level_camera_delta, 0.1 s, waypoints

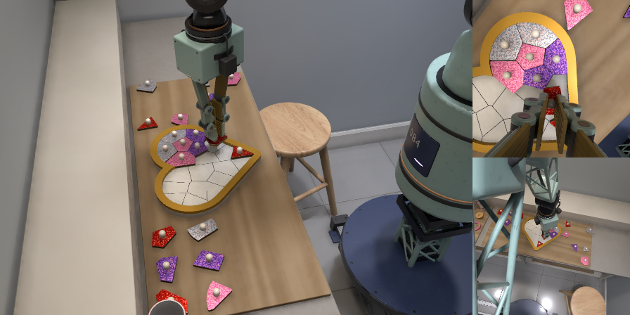R -55 693 812, 1 100 -2, 70 1 71, 12. Base. Camera 783, -1 70 72, 100 1 0

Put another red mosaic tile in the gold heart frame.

R495506514502510501488 B500500500
